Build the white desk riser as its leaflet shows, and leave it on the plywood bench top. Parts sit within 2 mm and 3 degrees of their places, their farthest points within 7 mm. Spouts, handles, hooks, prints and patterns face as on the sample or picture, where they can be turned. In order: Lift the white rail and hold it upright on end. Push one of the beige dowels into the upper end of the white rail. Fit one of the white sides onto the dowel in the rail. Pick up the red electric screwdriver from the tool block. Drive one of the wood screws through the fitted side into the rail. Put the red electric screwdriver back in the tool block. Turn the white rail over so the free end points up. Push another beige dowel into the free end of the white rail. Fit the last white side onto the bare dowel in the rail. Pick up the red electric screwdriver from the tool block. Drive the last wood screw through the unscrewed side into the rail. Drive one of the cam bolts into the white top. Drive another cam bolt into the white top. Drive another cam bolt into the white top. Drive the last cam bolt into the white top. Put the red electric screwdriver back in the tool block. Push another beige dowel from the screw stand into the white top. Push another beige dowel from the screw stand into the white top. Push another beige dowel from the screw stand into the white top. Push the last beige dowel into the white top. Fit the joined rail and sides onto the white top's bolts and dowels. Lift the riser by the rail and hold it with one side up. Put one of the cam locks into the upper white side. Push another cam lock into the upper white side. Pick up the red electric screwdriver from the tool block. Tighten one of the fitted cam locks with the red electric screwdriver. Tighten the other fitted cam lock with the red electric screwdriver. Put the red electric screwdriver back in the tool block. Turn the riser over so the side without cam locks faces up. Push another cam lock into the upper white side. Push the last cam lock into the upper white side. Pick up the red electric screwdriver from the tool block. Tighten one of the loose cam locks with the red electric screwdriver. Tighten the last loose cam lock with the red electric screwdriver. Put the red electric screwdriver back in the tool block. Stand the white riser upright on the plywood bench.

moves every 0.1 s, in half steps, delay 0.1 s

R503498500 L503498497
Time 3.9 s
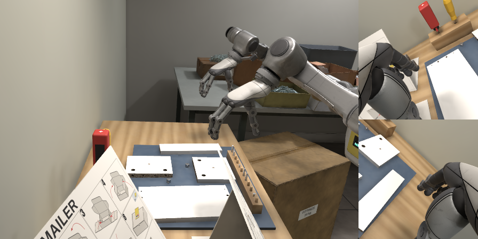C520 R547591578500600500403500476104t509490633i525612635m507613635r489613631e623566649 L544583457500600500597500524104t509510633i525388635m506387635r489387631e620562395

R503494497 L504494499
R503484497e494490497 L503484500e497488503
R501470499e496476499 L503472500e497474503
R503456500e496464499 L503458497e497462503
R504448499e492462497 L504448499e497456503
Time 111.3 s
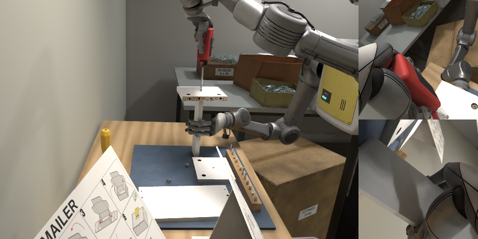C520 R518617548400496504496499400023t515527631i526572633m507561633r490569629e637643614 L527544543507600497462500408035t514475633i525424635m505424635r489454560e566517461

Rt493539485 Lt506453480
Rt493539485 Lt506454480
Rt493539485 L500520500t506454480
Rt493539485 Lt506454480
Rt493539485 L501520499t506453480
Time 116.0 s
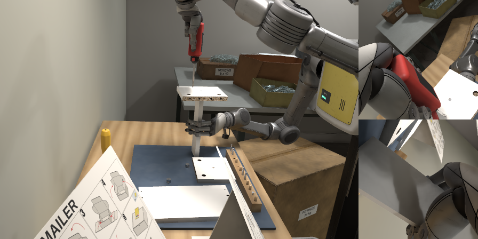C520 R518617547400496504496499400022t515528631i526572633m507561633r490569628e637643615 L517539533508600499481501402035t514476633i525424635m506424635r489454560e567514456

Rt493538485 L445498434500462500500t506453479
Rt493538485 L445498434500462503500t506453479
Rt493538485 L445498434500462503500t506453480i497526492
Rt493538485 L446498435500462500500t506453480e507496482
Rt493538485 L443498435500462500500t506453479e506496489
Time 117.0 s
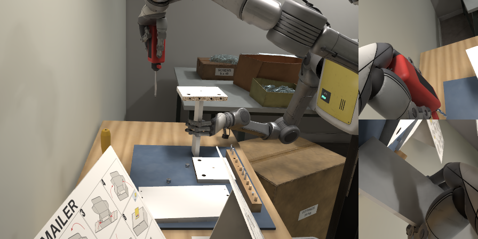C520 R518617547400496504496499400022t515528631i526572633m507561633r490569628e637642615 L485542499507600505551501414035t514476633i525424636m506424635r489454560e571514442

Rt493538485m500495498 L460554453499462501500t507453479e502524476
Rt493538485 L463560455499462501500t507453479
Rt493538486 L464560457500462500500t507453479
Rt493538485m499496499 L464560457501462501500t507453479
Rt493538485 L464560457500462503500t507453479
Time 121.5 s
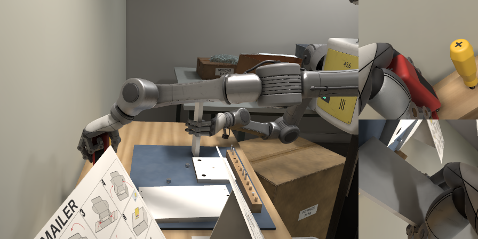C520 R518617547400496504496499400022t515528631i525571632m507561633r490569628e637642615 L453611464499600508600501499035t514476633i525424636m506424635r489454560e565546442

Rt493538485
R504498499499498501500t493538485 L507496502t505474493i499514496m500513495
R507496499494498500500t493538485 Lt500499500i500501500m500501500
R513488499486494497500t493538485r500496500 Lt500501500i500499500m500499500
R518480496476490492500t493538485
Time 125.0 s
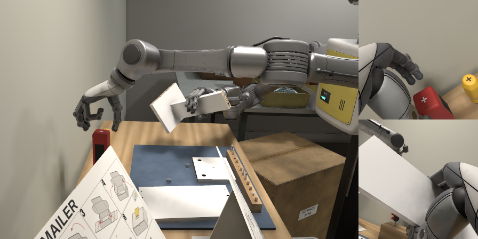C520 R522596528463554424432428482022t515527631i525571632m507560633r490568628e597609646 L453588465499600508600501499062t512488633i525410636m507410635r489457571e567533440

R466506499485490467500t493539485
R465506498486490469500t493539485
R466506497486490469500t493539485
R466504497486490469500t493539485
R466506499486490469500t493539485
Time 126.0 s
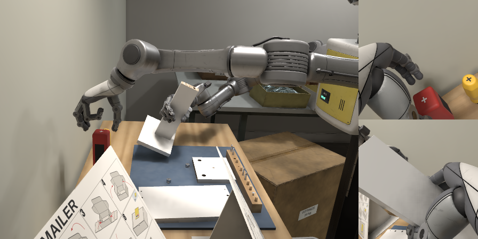C520 R504601526509535407405474481022t515527631i525571632m507560633r490568628e581594644 L453588465499600508600501499062t512488633i525410636m507410635r489457571e567533440

R468508498481490471500t493539485
R466510497479488470500t493539485
R468510495479490473500t493539485
R469510494481490474500t493539485e467488463
R476508495485492478500t493539485
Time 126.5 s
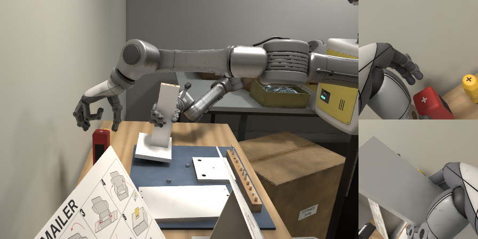C520 R496604525525511404404494474022t515527631i525571632m507560633r490568628e573589637 L453588465499600508600501499062t512488633i525410636m507410635r489457571e567533440

R483502497490494484500t493539485
R493500498495498491500t493539485
Rt493539485
Rt493539485
Rt493539485
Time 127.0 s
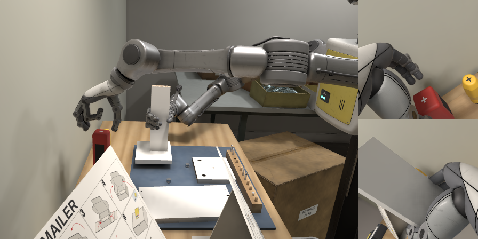C520 R493604525528503404404501472022t515527631i525571632m507560633r490568628e570588635 L453588465499600508600501499062t512488633i525410636m507410635r489457571e567533440

Rt493539485
Rt493539485
Rt493539485
R504496499t493539485i499488498
Rt493539485
Rt493539485
Rt493539485i499486497r500497500
Rt493539485
R503498497t493539485r500496499
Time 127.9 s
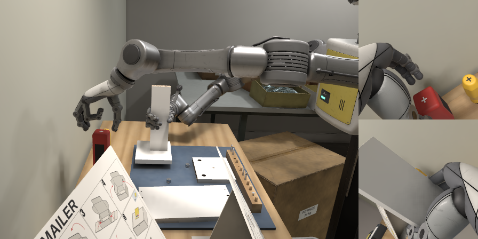C520 R493604525528503404404501472022t515527631i525572633m507560633r490569628e570588635 L453588465499600508600501499062t512488633i525410636m507410635r489457571e567533440

R503502497t493539485i498487497
R503510497t493539485
R501516499t493539485
R501518499t493539485
R501516499t493539485
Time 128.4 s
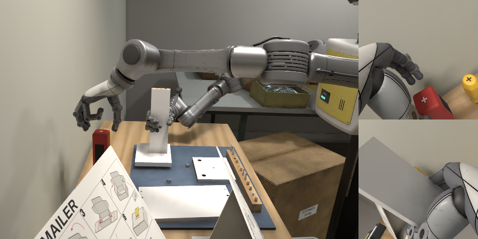C520 R493608525528503404404501472022t515527631i525571632m507560633r490568628e571590633 L453588465499600508600501499062t512488633i525410636m507410635r489457571e567533440

R504512499t493539485
R504506499t493539485
R503502500t493539485
Rt493539485
Rt493539485
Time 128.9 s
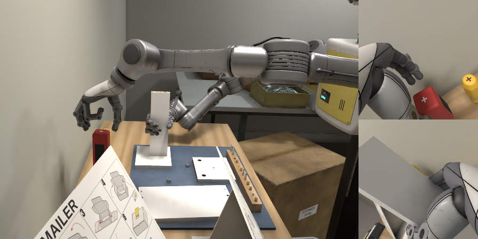C520 R493610524528503404404501472022t515528631i525571632m507560633r490568628e571591633 L453587465499600508600501499062t512488633i525410636m507410635r489457571e567533440

Rt493539485
Rt493539485
Rt493539485
Rt493539485
Rt493539485 Lt500501500i500499500m500502500
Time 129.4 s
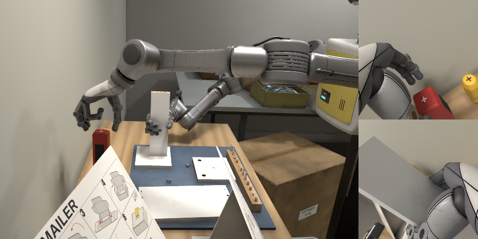C520 R493610524528504404404501472022t515528631i525571632m507560633r490568628e571590633 L453588465499600508600501499062t512488633i525410636m507410635r489457571e567533440

Rt493539485 Lt499506501i498493501m499514495
Rt493539485 Lt497514501i494485500m498531478
Rt493539485 Lt497518500i493482499m499536459
Rt493539485 Lt498515499i494486498m501526458
Rt493539485 Li496494498m501511470
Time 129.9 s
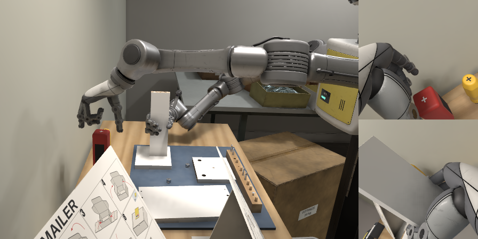C520 R493610524528504404404501472022t515528631i525571632m507560633r490568628e571590633 L453588465499600508600501499072t509507634i518389635m506450595r489457571e567533440

Rt493539485
Rt493539485 Lm500501494
Rt493539485 Li500501501
Rt493539485 L504490499t500497500i500508501
Rt493539485 L506478500t501494501i500512502
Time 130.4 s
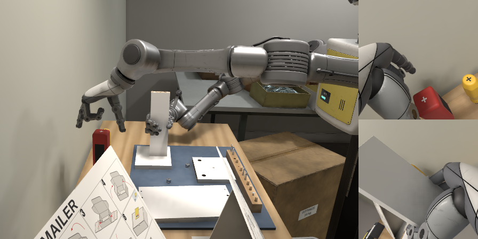C520 R493610524528504404404501472022t515528631i525571632m507560633r490568628e571590633 L453587465499600508600501499072t509510633i516389634m506453580r489457571e567533440

Rt493539485 L517464506497496500500t501491501i500513501
Rt493539485 L534456515494494500500t502490500i500511500
R503502500500502500500t493539485 L556458527492490497500t502489500i500510500
Rt493539485 L577476537489486497500t502490500i500509500
Rt493539485 L591490546486484497500t502490500i500509500e525448474
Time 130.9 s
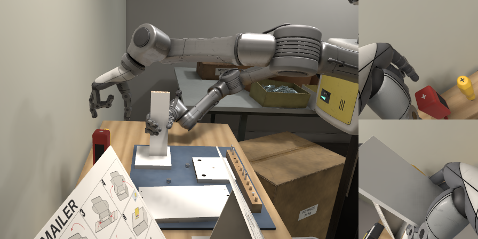C520 R493610524528504404404501473022t515528631i525571632m507560633r490568628e571591633 L463579470500600502600500506045t511493634i516410636m506453580r489457571e571523433

Rt493539485 L597498549486484497500t502490500i500510499e522452485
Rt493539485 L597500551487482496500t502490500i500511499e516456499
Rt493539485 L597500551486482494500t502490500i500511500
Rt493539485 L597500551486482494500t501492500i500511500
Rt493539485 L599502551486482494500t501493500i500510500
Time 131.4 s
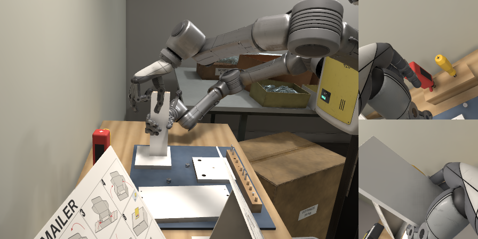C520 R493610524527504404404501473022t515528631i525571632m507560633r490568628e571591633 L488579482502599490598500522022t514478634i516426635m506454580r489457571e576511431

Rt493539485 L597500551486482494500t501492500i500505500
Rt493539485 L597500551485482493500t502490500i500503500e495468544
Rt493539485 L595508550486484494500t500496499i501506498e493470548
Rt493539485 L590518547487486496500t501481494i503523492m500499498r500499498
Rt493539485 L585536543493490496500t500500501i499500500m500499500r500500501
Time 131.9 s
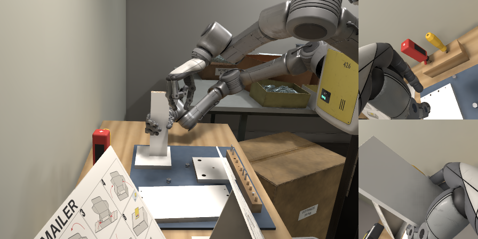C520 R493610525527503404404501473022t515528631i525571632m507560633r490568628e571591632 L512580494507598479593501536002t516465633i518440633m506453580r489457571e576503439

Rt493539485 L580554540496496496500t500501502i499492503r500500501
Rt493539485 L576566535t499500500i499497501r500500501
Rt493539485 L574570534t500501500i499496501e478526532
Rt493539485 L573570535
Rt493539485 L573570535
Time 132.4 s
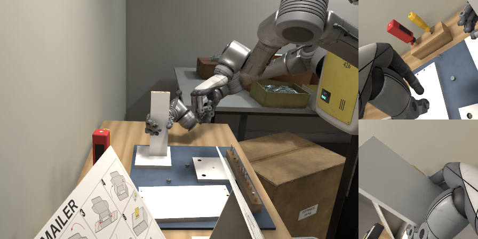C520 R493610525527504404404501473022t515528631i525571632m507560633r490568628e571591633 L532596504508597477593501537005t516465633i517435635m506452580r489456571e572508446

Rt493539485 L574570534t500501501
Rt493539485r500497500 L574568534i500498500
Rt493539485 L574570534e476544550
Rt493539485 L573570535
Rt493539485r500495499 L571568534
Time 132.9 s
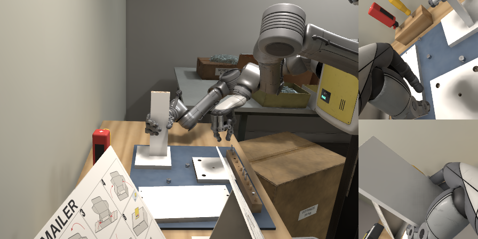C520 R493610525527504404404501473022t515528631i525571632m507560633r490569629e571591633 L549613512509597477593501537007t516466634i517433635m506452580r489456571e567517455

Rt493539485 L567564532
Rt493539485 L555550525
Rt493539485 L538534516
Rt493539485 L521518507
Rt493539485 L510506502
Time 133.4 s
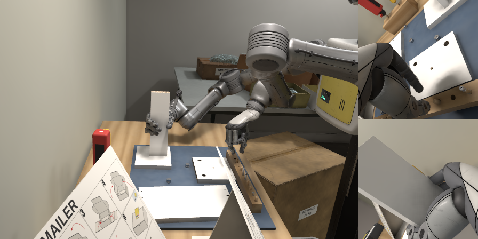C520 R493610525527504404404501473022t515528631i525571632m507560633r490569629e571591632 L562627519509597477593500537007t516466634i517433635m506452580r489456571e562530468

Rt493539485
Rt493539485
Rt493539485
Rt493539485
Rt493539485
Rt493539485 L499500496
Rt493539485
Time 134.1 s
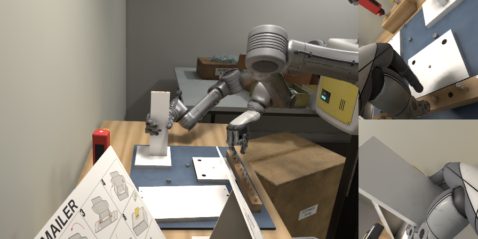C520 R493610525527504404404501473022t515528631i525571632m507560633r490569629e571591632 L563627519509597477593500537007t516466634i517433635m506452580r489456571e562530468

Rt493539485
Rt493539485
Rt493539485
Rt493539485 L501500499
Rt493539485 L501508499500498500500
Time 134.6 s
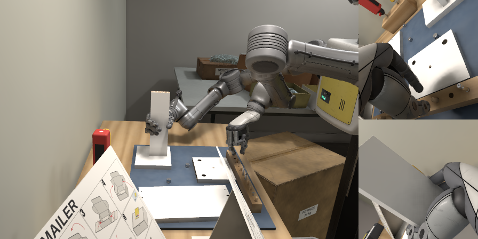C520 R493610525527504404404501473022t515528631i525571632m507560633r490569629e571591632 L562627519509597477593500537007t516466634i517433635m506452580r489456571e562530468

Rt493539485 L503518500
Rt493539485 L504526499
Rt493539485 L504530499
Rt493539485 L503524497
Rt493539485 L501514499
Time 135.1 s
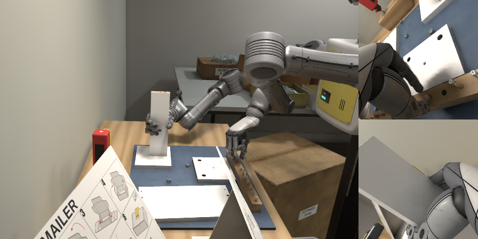C520 R493610525527504404404501473022t515528631i525571632m507560633r490569629e571591632 L563633519510597477592500538007t516466634i517433635m506452580r489456571e562535469

Rt493539485 L501506499
Rt493539485
Rt493539485
Rt493539485 Lt500498500
Rt493539485 Lt501494500i500503501
Rt493539485
